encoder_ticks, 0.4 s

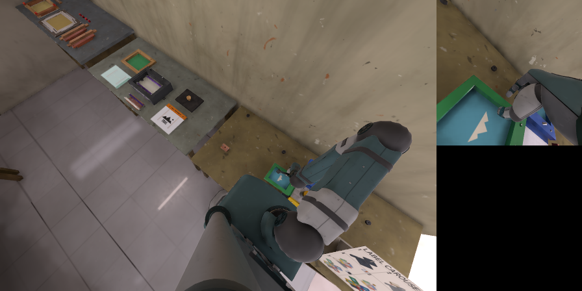R joints 2 69 130 -54 -5, 409 -3 936, -5 -5 -100, 100 2 -5, 17, tips 15 24 124, 16 69 125, 7 44 73. Torso joints 928. Base. Camera -17 210 1853, 27 24 -93, 66 -75 0
2076,2836,3532,1434,1994,17,15,24,124,16,69,125,7,44,73,928,0,0,2048

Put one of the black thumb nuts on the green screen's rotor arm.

2039,2746,3492,1554,2010,28,15,16,124,16,77,125,7,43,73,928,0,0,2048
